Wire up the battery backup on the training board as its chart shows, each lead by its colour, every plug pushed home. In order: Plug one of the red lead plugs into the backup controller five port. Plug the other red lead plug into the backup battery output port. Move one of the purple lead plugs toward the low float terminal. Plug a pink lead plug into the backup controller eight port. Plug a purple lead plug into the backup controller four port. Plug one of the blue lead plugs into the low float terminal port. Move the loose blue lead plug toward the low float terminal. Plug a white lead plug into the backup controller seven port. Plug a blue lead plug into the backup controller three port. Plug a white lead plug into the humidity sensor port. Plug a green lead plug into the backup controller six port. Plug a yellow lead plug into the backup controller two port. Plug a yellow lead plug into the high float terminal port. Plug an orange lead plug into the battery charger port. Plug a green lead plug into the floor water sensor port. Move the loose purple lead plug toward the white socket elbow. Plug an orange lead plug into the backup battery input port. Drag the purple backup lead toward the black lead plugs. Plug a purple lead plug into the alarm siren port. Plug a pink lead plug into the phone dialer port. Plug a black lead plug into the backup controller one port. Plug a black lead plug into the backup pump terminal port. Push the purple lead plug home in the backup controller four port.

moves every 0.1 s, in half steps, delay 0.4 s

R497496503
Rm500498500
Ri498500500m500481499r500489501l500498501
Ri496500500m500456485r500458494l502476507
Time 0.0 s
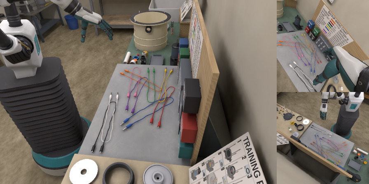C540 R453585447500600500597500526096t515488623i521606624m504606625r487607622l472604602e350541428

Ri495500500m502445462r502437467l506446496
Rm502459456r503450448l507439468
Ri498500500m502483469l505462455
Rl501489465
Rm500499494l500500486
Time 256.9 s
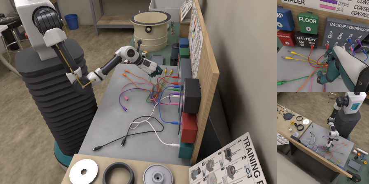C540 R518667497521590539589499454036t515512612i515582613m506544574r490540566l479539559e417654457

B538540471
B533534475
B525526481
B517518486
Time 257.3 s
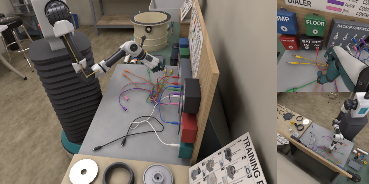C540 R524667509524590536584499445036t515512612i515582613m506544574r490540566l479539559e419654479

B508509493
hold
hold
hold
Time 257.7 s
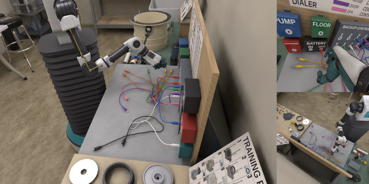C540 R528668516527590534580499440036t515512612i515582613m506544574r490540566l479539559e421654494

hold
hold
hold
hold
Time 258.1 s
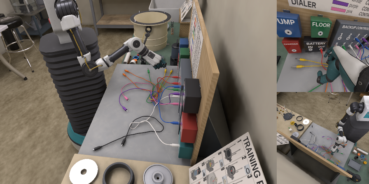C540 R528667515527590535579499439036t515512612i515582613m506544574r490540566l479539559e421654496

hold
R511500515504482498500
R528506532510462495500
R544514547512448492500
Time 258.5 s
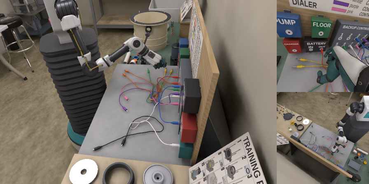C540 R528667516527590534579499439036t515512612i515582613m506544574r490540566l479539559e421654497

R547526552514446493500
R540552548511458496500
R525576538507476498500
R512574526504490498500
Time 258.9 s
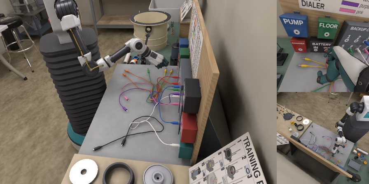C540 R532669522521587544591500458036t515512612i515582613m506544574r490540566l479539559e424652494

R502554515501496498500
R499526507
hold
R499498502
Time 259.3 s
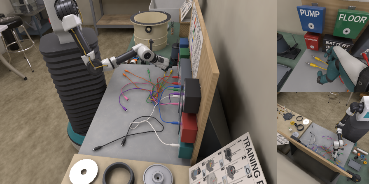C540 R538681529512584552597501477036t515512612i515582613m506544574r490540566l479539559e429652497

hold
R500498503t501505495i501494494
R502500510t502512494i502488494
R505502518i501489496
R508508521t501508498i501494499
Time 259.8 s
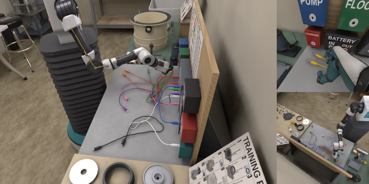C540 R538686531512584553598500478036t515512612i515582613m506544574r490540566l479539559e429653500

R510512522498502499500t500504498i501497498m500500499r500500499
R510514522t499499500i500497500m500500501r500500501
R509516524t500499501r500500501
R507520522t500500501i500500501m500500501
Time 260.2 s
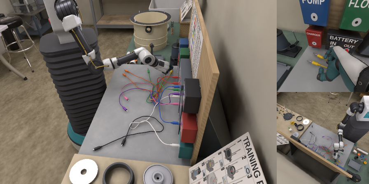C540 R539687533512584553598500478020t517522606i517571608m506544574r490540566l479539559e429653502

R506522521500502500500t501509498i501492497m500500498r500500498l500500499
R501520514t500503500i500499500m500500499r500500499l500500501
R496516507t501505499i501495499m500500499r500500499l500500499
R489514504t500498501i499504502m500500501r500500501l500500501
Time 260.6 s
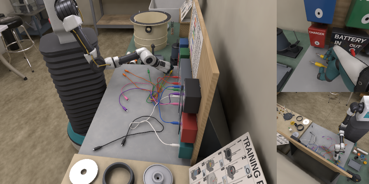C540 R542691537512585552597500477017t517523607i517568608m506544575r490540566l479539559e431653508

R487508502
R487508502
R492506503
R495508503t500499500
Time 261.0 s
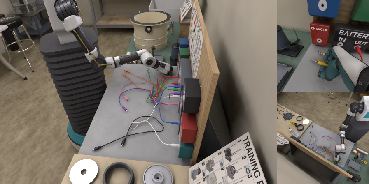C540 R542696539513584552597500476009t517529606i518564607m506544573r490540565l479539559e432654512

R496504502
R496504502
hold
hold
